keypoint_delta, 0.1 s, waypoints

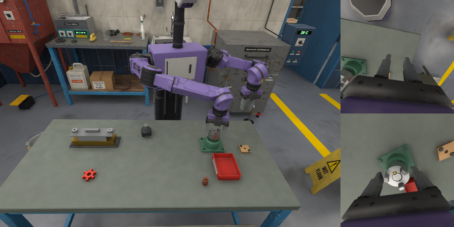R 245 626 695, 0 100 0, 97 0 -23, 77. L 445 575 852, 0 100 0, 100 0 2, 34. Base. Camera 722, 2 59 80, 100 -3 0

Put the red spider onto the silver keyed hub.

R500471500488500501509501497 L500500499499500500499499501 B500500499
